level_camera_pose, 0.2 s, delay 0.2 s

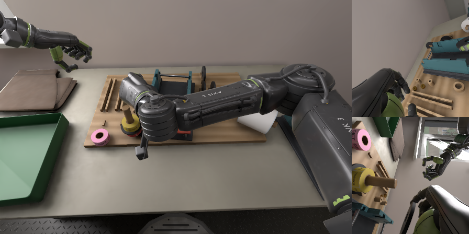R -93 348 373, 20 55 81, -93 -16 34, 46, tips 15 5 124, 14 87 126, 6 45 63, -10 42 56, -22 42 51. L -304 327 469, 18 98 7, -69 18 -70, 11, tips 17 -28 106, 18 -66 107, 6 -43 74, -10 -40 66, -21 -39 59. Base. Head 0 52. Camera 547, 0 78 62, 100 0 0
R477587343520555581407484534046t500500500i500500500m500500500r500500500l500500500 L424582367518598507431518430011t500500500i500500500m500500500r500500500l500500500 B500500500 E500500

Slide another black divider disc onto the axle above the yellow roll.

R464592336515538591402497518031t500514500i501486500r500499501 L424582367518598507431518430012t500501500i500499500
